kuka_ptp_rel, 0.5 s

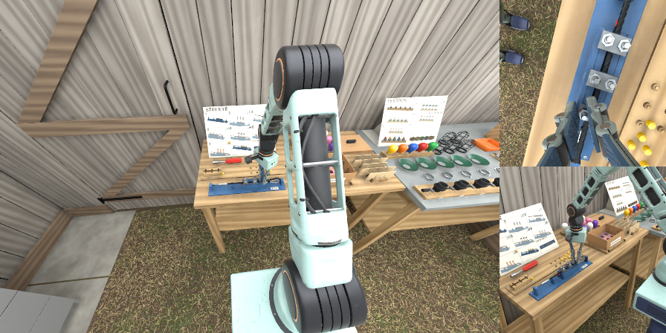R joints -1 38 -2 107 2 35 58, 511 -2 79, 1 0 -100, 86 51 1, 13. Torso joints 438. Base. Camera -1 126 725, 68 -8 -73, -12 -99 0

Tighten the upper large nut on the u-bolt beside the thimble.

PTP_REL {A1 8.66, A2 0.06, A3 10.20, A4 0.56, A5 -10.82, A6 0.20, A7 -31.84}
GRIP(27.5)
